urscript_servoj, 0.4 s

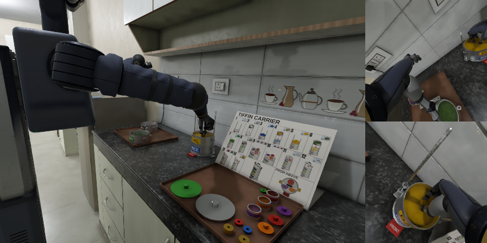R joints 77 13 -92 59 56 -50 44, 707 -31 113, 1 0 -100, 97 25 1, 5, tips 16 32 125, 17 58 126, 7 46 62, -10 43 56, -22 42 50. L joints 76 57 -59 112 60 -84 47, 565 252 319, 4 0 -100, -100 3 -4, 96, tips 15 36 106, 21 -130 107, 4 -131 108, -12 -131 104, -31 -125 83. Torso joints 799. Base. Camera -25 -742 426, 61 76 -23, 78 -62 4
servoj([1.3482, 0.2276, -1.6062, 1.0321, 0.9802, -0.8704, 0.7715]) # right
rq_move(240) # right
set_thumb([0.016, 0.032, 0.125]) # right
set_index([0.017, 0.058, 0.126]) # right
set_middle([0.007, 0.046, 0.062]) # right
set_ring([-0.010, 0.043, 0.056]) # right
set_little([-0.022, 0.042, 0.050]) # right
servoj([1.3208, 0.9868, -1.0321, 1.9480, 1.0427, -1.4625, 0.8240]) # left
rq_move(0) # left
set_thumb([0.015, 0.036, 0.106]) # left
set_index([0.021, -0.130, 0.107]) # left
set_middle([0.004, -0.131, 0.108]) # left
set_ring([-0.012, -0.131, 0.104]) # left
set_little([-0.031, -0.125, 0.083]) # left
set_torso([0.799])
set_base([0.000, 0.000, 0.0000])

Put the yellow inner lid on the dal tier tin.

servoj([1.3271, 0.2128, -1.6092, 0.9969, 0.9809, -0.8527, 0.7574]) # right
rq_move(255) # right
set_thumb([0.019, 0.062, 0.112]) # right
set_index([0.022, 0.029, 0.111]) # right
set_middle([0.007, 0.045, 0.062]) # right
set_ring([-0.010, 0.042, 0.056]) # right
servoj([1.3214, 0.9800, -1.0342, 1.9349, 1.0419, -1.4605, 0.8179]) # left
set_base([0.000, 0.000, -0.0002])
